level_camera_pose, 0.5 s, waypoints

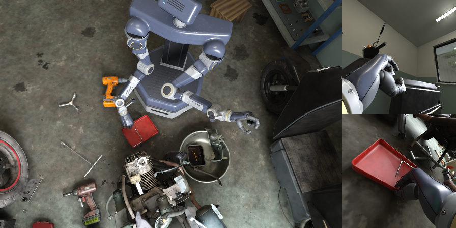R -127 1613 549, 0 100 0, 52 0 -85, 0, tips 13 39 125, 22 52 125, 3 53 124, -12 54 122, -28 49 109. L 511 964 315, 57 -4 -82, -40 86 -32, 12, tips 18 -28 106, 17 -66 108, 6 -43 74, -10 -40 66, -22 -39 60. Base. Camera 1641, 10 92 37, 99 -11 0
R468903387500600500552500415000t500500500i500500500m500500500r500500500l500500500 L628741329557496418460586468012t500500500i500500500m500500500r500500500l500500500 B500500500

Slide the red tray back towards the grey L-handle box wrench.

R468903387500600500540500408000t504522491i499496498m501492496r501493496l499501500 L628741329557496418460586468013m500499499
